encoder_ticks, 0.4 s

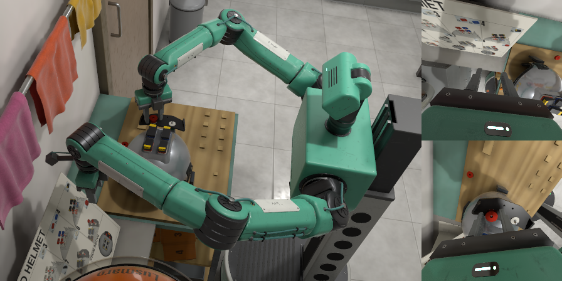R joints 110 19 -97 81 -71 93 -62, 629 -44 252, -1 0 -100, -84 -55 0, 36. L joints 126 33 -124 65 -58 92 26, 705 317 312, 0 0 -100, 4 -100 0, 45. Torso joints 504. Base. Camera 388 966 1350, 3 -66 -75, -98 -15 10
3304,2264,948,2970,1243,3105,1346,36,3486,2418,632,2791,1393,3094,2348,45,504,0,0,2048

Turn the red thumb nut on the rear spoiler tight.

3267,2264,1002,2964,1207,3141,767,36,3486,2418,632,2791,1393,3094,2348,45,504,0,0,2048
